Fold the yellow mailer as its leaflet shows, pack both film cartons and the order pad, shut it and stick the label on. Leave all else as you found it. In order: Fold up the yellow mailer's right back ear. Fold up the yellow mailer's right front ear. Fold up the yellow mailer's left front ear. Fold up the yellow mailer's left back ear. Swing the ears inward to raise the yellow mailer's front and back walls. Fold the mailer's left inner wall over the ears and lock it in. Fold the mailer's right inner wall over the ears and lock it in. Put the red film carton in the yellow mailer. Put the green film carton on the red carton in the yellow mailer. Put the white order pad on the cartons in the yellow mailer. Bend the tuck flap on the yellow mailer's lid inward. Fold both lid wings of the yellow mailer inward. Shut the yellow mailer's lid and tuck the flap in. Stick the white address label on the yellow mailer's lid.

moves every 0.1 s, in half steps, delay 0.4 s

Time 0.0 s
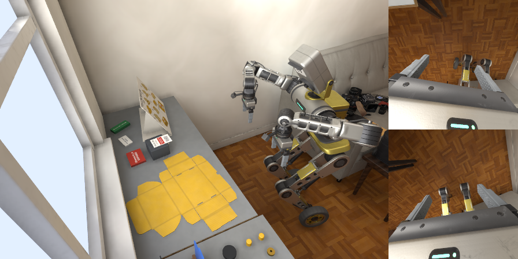C538 R562714539500600500490500600110e578670608 L581705445500600500490500600110e648656419

hold
B503500502
B510500506
B521500513
B532501519
B542501525
B549501530
B556501534
R499500498 B561502537
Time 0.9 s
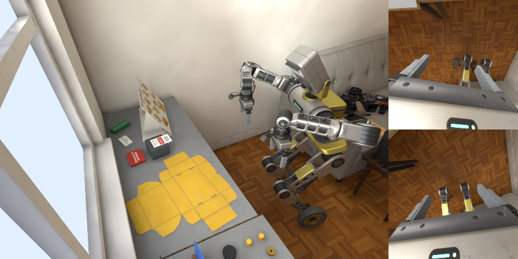C538 R556714536500600500488500599110e572670606 L578705443500600500487500599110e646656418

L501502497 B565503539
B567503541
B568503541
B567502540
B563502539
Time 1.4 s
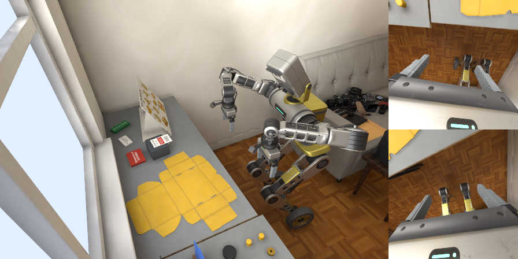C538 R528714518500600500476500597110e538670591 L561705428500600500475500597110e633656413

B558502536
L501498502 B552502532
B545501527
B536501522
B526500516
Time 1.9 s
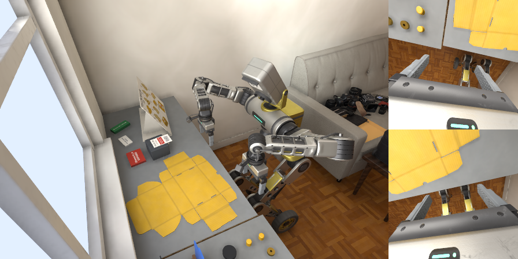C538 R500714494500600500463500593110e496670565 L545706410500600500462500593110e617656403

R501500502 L500500500 B516500510
hold
hold
hold
hold
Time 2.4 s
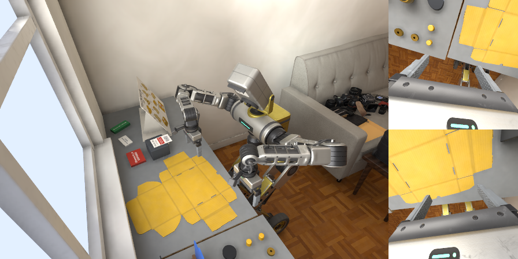C538 R482714475500600500454500589110e472670546 L535706395500600500453500588110e607656396

R500500500
hold
hold
R502500499498502497500
R506502494489508483500 L499498503503498505500
R511502488481516467495 L497496507506494513500
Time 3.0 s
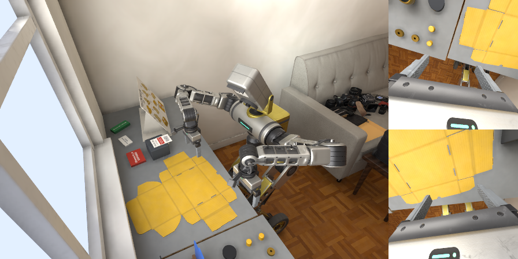C538 R482714475500600500453500588110e470671545 L535706395500600500453500588110e607656396

R515502483472524451500 L495492511510490522500
R518500476466530441492 L493490512514488529500
R515494476464534435500 L493492514517490532500
R511488476467536433493 L491494516518490534495
R506482477473538434500e496560548 L486496519517492537500
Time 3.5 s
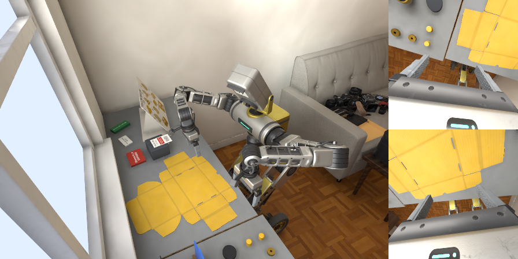C538 R483714473516598489462516591105e468674548 L534705396493600503451494587110e609658395

R503478476476540435492e501558548 L484498523517496539500
R499476477479540432500 L482502524517500539500
R493474478482542433493 L476506526516504538495
R484472479484542433500 L471510529513508537500
R481470482486542432492 L467512534508512538500
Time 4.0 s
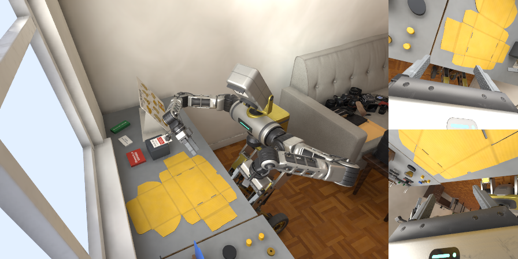C538 R486711466557566451515550585082e465692561 L532703400462591516450465579105e620675391

R476472482491544432500e515536540 L462516537504518535500
R472474483495544431493 L461518538501522533495
R467476486496544433500 L461518538497524528500
R462478487496544433493 L462518537494524523497
R458480492501546432500 L466514535492522517500e498472494
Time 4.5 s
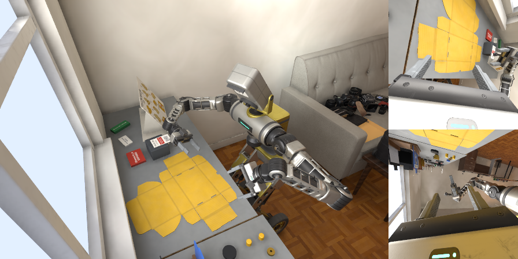C538 R483704461558518420573532560067e467707572 L524705408434569529473442577100e621705388

R457484493503544433493 L471514529492520513500e497458492
R456488496503544436500 L473514525491518511500e484474491
R457494497503542440493 L474514522489518509497e467512491
R454500499506542441500 L470514527488520508500
R452502501507544438493 L466520535484524506500
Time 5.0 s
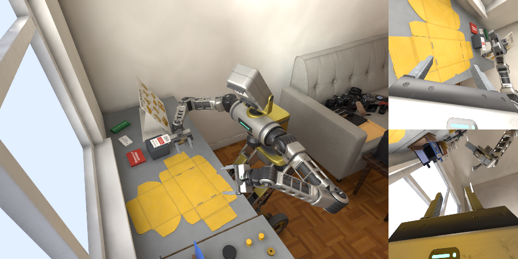C538 R473698457521491403594477523046e471712581 L514710418428556542503443582092e619710388

R450508504510548436500 L462524540479528504500
R452514508512548435492 L461526543476532504496
R452520511513548436500 L461526543475532502500
R453526512515548437493 L462528540474532501500
R455530516517550438500 L465528538473530499500
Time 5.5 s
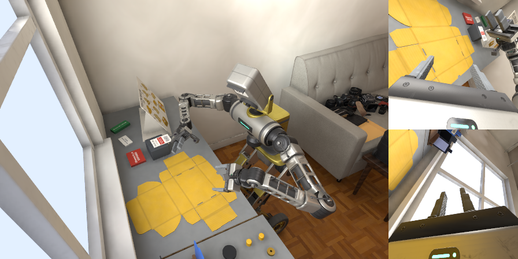C538 R461697457477496403567427487032e470706582 L506715426433556549524454586089e607715385

R461534517518550437493 L466530535474530498497
R463540520519550439500 L466530535473530496500
R467546522521550438496 L466530532475528495500
R470550523522550440500 L468528531474528493500
R472552523525550440495 L467530529472530494500
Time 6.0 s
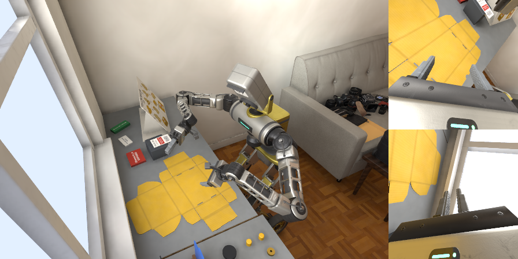C538 R449704460444533424502409458010e467696574 L495722437448568552550475583082e582723386

R474556527526550442500 L467530529472530494500
R480560528527550443500 L468530528474528493500
R481566529529550442500 L471528524475526495500
R483568528530548441500 L474526522478524496500
R484562527528542448500 L479520516483518497500
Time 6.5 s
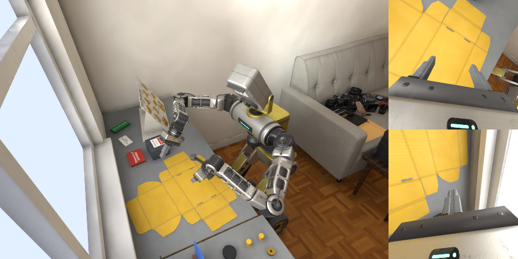C538 R440717466449578462435437457000e465691558 L486730446466583545571491570082e562722392

R488552522523534458500 L486514512488514496500
R490532514515522476500 L493508507492508498500
R494514506506508491500
L500500500
R500500500500500500500
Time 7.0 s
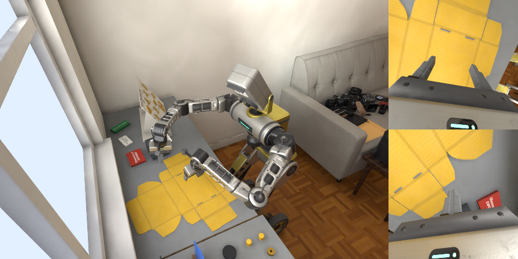C538 R436734473489599501402489483000e465693541 L479737451479592534584499554082e547718399

hold
hold
R498506501 L498514504
R498512504 L496530508
R497520507 L493544512500502500500
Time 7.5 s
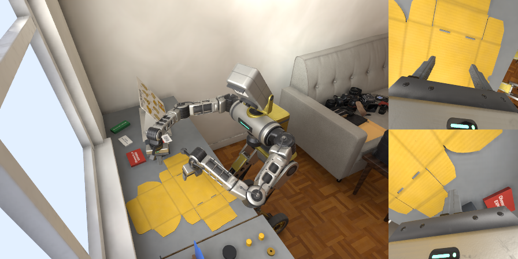C538 R435737475497600506401497489000e466694536 L478738452481593532585500552082e545718400

R497524507 L493546512
R496526508500502500500 L492544510
R496526508 L494536509
R497520507 L497530507
R498518504 L499526506
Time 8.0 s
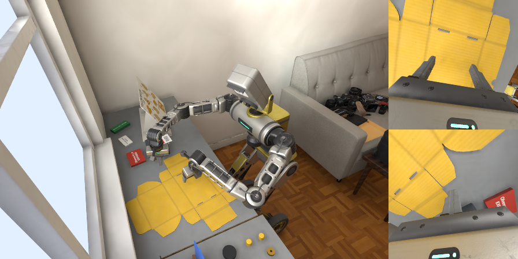C538 R435740475497600506401497489000e466696537 L477744454481593532586500551082e545720401

R498526501 L499528506
R499532498e501510504
R501530497e501506504
R501524497
R501514494
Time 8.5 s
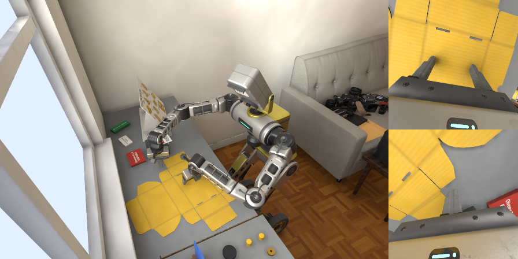C538 R434745477496600506401497490000e466699539 L476749455480593532586500551082e545723402

R502506492
R504506488
R507506486
R506504487
R503502493
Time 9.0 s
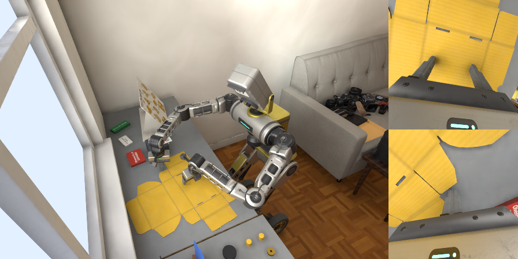C538 R435751477496600506401497490000e466701539 L476749455480593532586500551082e545723403

R503498493
R503492493
R503484493
R503480491
R507472486
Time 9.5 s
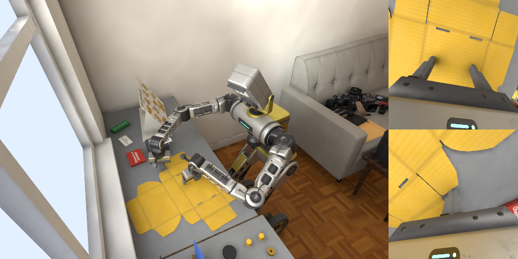C538 R435751475496600507401497490000e466701537 L476749455481593532586500551082e545723403

R510466479497498499500
R518468466492488496500
R527474451487478492500
R537486437485472488500
R541500432485470488500
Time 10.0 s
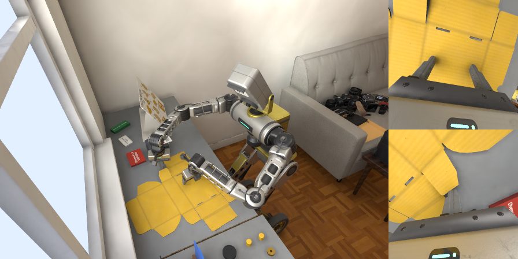C538 R436746475496600507401497490000e466699536 L476749455481593532586500551082e545723403

R536512435484472491500
R530506444484472494500
R525516452484472494500
R521524459484474494500
R514530471489480495500
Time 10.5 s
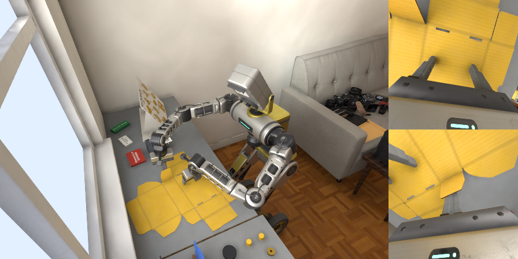C538 R443740462502600497405501470000e468697530 L477749455480593532586500552082e545723403

R510532479493488497500
R507532486e501510494
R503524491
R502496496
R501466502
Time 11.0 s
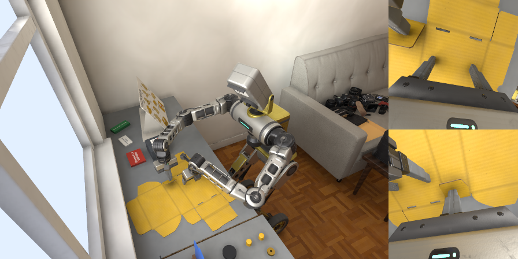C538 R449745451509599486414500450000e470701526 L477749455480593532586500552082e545723403

R504442507
R510434515
R529446536
R548466562502502499500
R555486579503506501500e477500585
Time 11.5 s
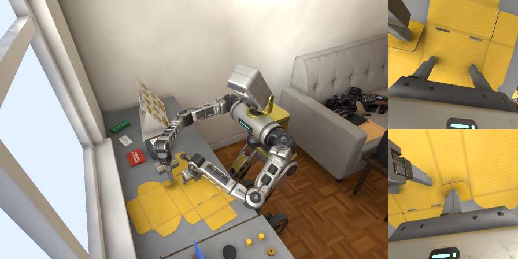C538 R451745450509598485414500449000e470701525 L477749455480593532586500552082e545724403

R552498585507512503500
R547510592511520502500
R539520594514526503500
R536526596515528504500
R536526596518530505500
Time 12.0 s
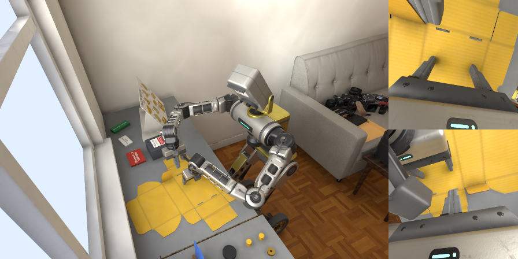C538 R462732464507599486412499452000e466698539 L477749455481593532586500552082e545724403

R534526595518530505500e504488567
R531524590515530504500e509478564
R526520574512524504500e509484554
R518516553511518502500
R509510528
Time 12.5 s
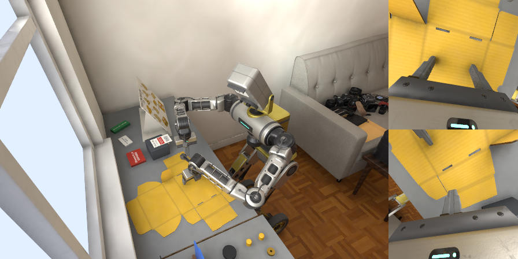C538 R473737490499600497403498474000e464700559 L477749455480593532586500552082e545724403

hold
R498502501
hold
hold
hold
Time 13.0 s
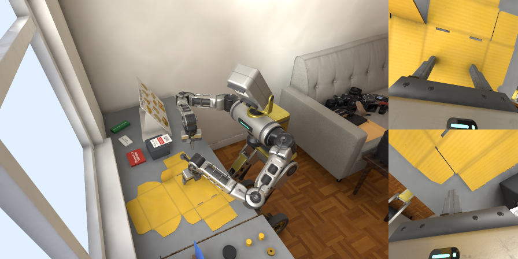C538 R478740504496600506401497490000e466696571 L477749455480593532586500552082e545724403

R497504499
R494504499
hold
R497502499
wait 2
R499518498
R499534496
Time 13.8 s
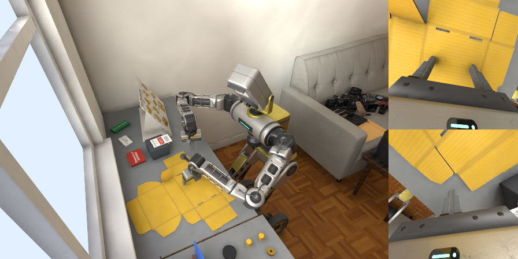C538 R478741504496600506401497490000e466697571 L477749455480593532586500552082e545724403

R501542494
R500540493
R499532496500498500500
R499524498
R499514496
R502506492
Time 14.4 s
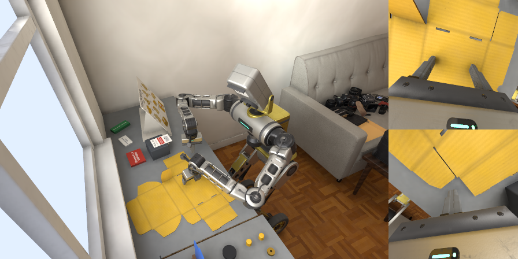C538 R478746503496600506401497490000e466699570 L477749455480593532586500552082e545724403

R506506487
R507506486
R504504488
R502502492
R499498496
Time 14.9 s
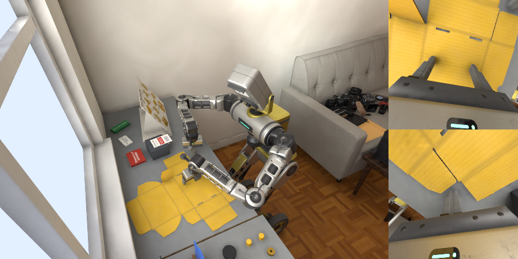C538 R478751503496600506401497489000e466702569 L477749455481593532586500552082e545724403

R499492496
R501484494
R503480493
R505474489
R508468483496498498500
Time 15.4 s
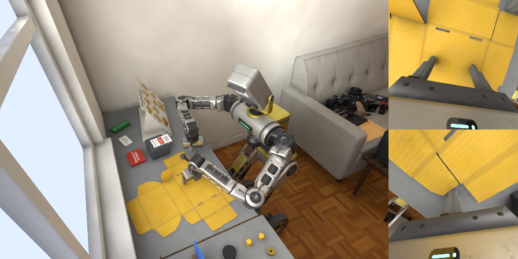C538 R479751501496600507401497489000e465702567 L477749455481593532586500552082e545724403

R518466469492488496500
R525472455487478492500
R532484440485474488500
R536498435485472488500
R537510437484472491500
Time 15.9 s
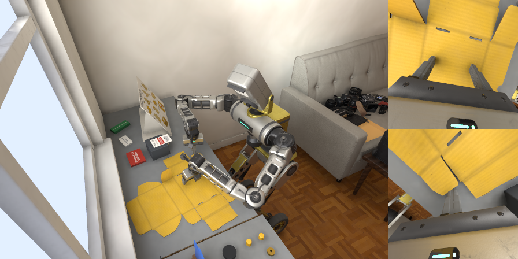C538 R480743499496600506401497488000e465699566 L477749455481593532586500552082e545724403

R532508443483472492500
R528518452484472494500e501514476
R521524459485474496500e499516488
R514528471488482496500 L499528506500500500500
R508532480493490497500
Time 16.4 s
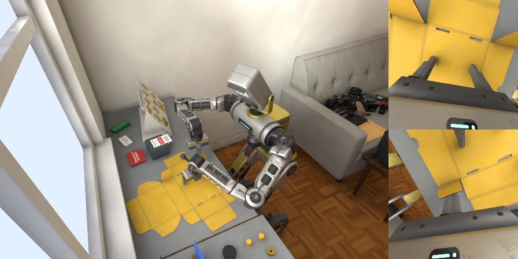C538 R489740485503600494407501464000e464699556 L477749455481593532586500551082e545724402

R506530487
R505524489499498498500
R501498494
R495468496
R492442498
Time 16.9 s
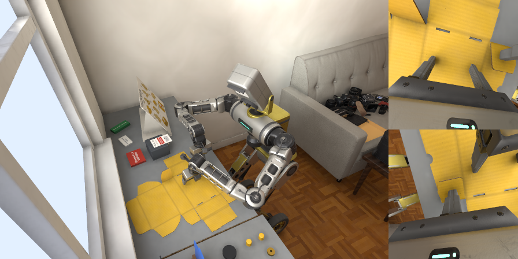C538 R494747477508599485414500449000e464704552 L477749455481593532586500551082e545724402

R491432497
R489440495
R487454492500500500520 L499524506
R482470495 L502508499
R477480501 L507486493
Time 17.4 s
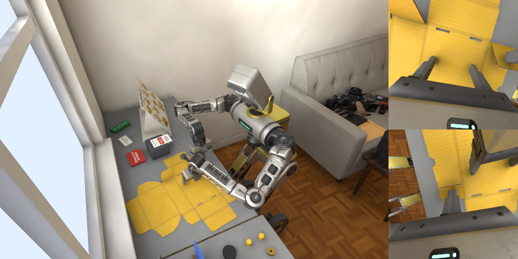C538 R494740476509598485414500448000e464702550 L477749455481593532586500551082e545724402

R465480502 L518452476
R456476496 L530424463500500500497
R450482478 L550438449500500500500
R448492462 L568462440500500500485e564484452
R451498456 L577480435e579488449
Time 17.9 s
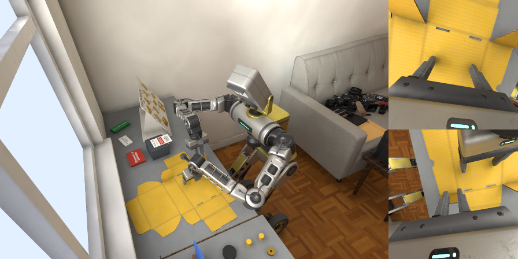C538 R489729475509598485414500448020e464696549 L478747454481593532586500551082e545723402

R458500458 L576486437500500500484
R469502468 L563492451
R481502474 L548494463501500497492
R499510469496500498500 L534498475497496495500
R519518456492500496512e504508478 L530504480493492493496
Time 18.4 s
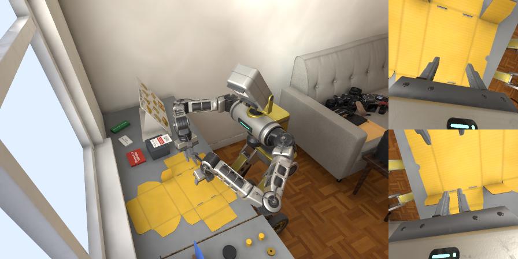C538 R476726467509598485414500448020e465694545 L494735439480593532586501551050e558717391

R537528437486500493500e507516467 L538508477488484489500
R547536423483500492524 L549510472483478485492e532478486
R551542418483500489500 L556510465479474483500e537458483
R545546424483502489521 L562510463478472481490e542458484
R531554446488502493500 L564510462478472481500e540462488
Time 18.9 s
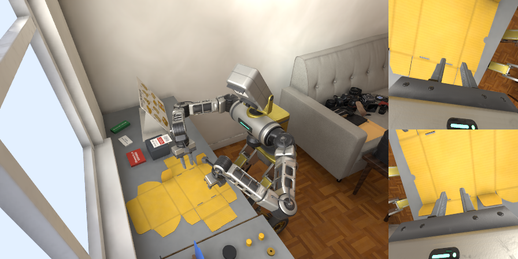C538 R475728457512598481415500448032e466694537 L505734430482594528583499555036e571716386

R517560472493500497505 L562512463478472481491e537464490
R507562488 L559514466479474483500e536474493
R502554496497500499500 L551516468482478483492e527480497
R502542499 L531522482488486489500
R502532499 L513524494
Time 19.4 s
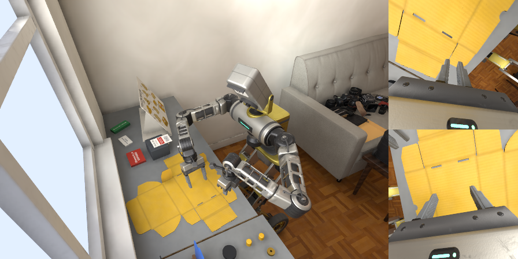C538 R486739440519593470414500449077e470703527 L520736422492599508569500573018e581707382

R501528497 L502516499
L499508498
hold
hold
hold
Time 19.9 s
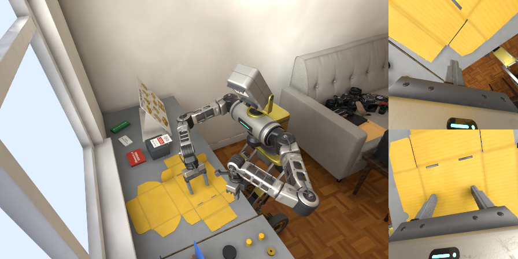C538 R487749438520592467414500448082e470709527 L531741416503600494556503583000e587703381

hold
hold
L496502498
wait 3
L496516493
L493532490500502500500
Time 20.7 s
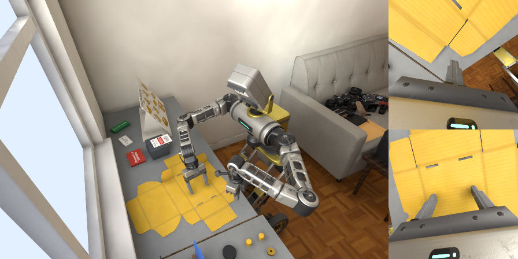C538 R487749438520592467414500448082e470709527 L530742416503600494556503583000e588703381

L495538489500504500500
L496534491
L496528493
L496522498
L495512503
L494506506
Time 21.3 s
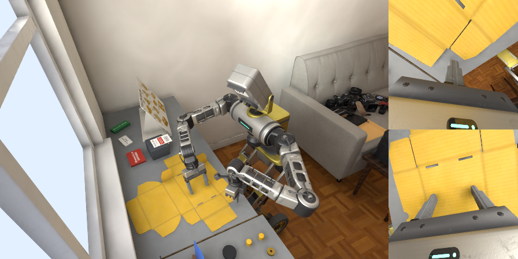C538 R487749438520592467414500448082e470709527 L529747415503600494558503582000e588705381

L491506511502502499500
L490506514
L492504510
L496502505
L498498504
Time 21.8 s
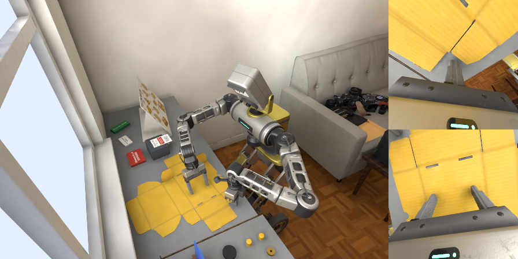C538 R487749438520593467414500448082e470709527 L529751414503600493558504582000e588707382

L498492504
L498486504
L496480505
L494472509
L489468517503502501500
